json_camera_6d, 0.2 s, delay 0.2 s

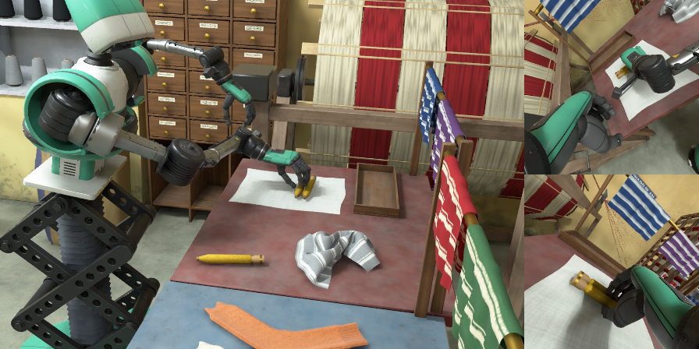R 114 23 1730, 43 86 26, 88 -34 -34, 23, tips 15 26 124, 21 64 125, 3 64 125, -13 62 122, -28 61 109. L -82 -166 1823, -12 91 40, -98 -18 12, 36, tips 15 -21 124, 21 -72 125, 4 -72 125, -13 -73 122, -28 -75 110. Base. Camera 1513, 3 -92 -39
{"right": {"position": [0.114, 0.023, 1.730], "rotation": [0.210, -0.378, 0.902, 0.876, -0.337, -0.345], "gripper": 0.023, "thumb": [0.015, 0.026, 0.124], "index": [0.021, 0.064, 0.125], "middle": [0.003, 0.064, 0.125], "ring": [-0.013, 0.062, 0.122], "little": [-0.028, 0.061, 0.109]}, "left": {"position": [-0.082, -0.166, 1.823], "rotation": [-0.177, 0.375, -0.910, -0.977, -0.181, 0.115], "gripper": 0.036, "thumb": [0.015, -0.021, 0.124], "index": [0.021, -0.072, 0.125], "middle": [0.004, -0.072, 0.125], "ring": [-0.013, -0.073, 0.122], "little": [-0.028, -0.075, 0.110]}, "base": [0.000, 0.000, 0.000]}

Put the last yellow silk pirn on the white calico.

{"right": {"position": [0.115, 0.021, 1.730], "rotation": [0.210, -0.378, 0.902, 0.876, -0.337, -0.345], "gripper": 0.029, "thumb": [0.015, 0.024, 0.124], "index": [0.021, 0.069, 0.125], "middle": [0.003, 0.068, 0.125], "ring": [-0.013, 0.070, 0.122], "little": [-0.028, 0.071, 0.109]}, "left": {"position": [-0.082, -0.166, 1.823], "rotation": [-0.176, 0.375, -0.910, -0.977, -0.181, 0.115], "gripper": 0.036, "thumb": [0.014, -0.021, 0.124], "index": [0.021, -0.072, 0.125], "middle": [0.004, -0.072, 0.125], "ring": [-0.013, -0.073, 0.122], "little": [-0.028, -0.075, 0.109]}, "base": [0.000, 0.000, 0.000]}
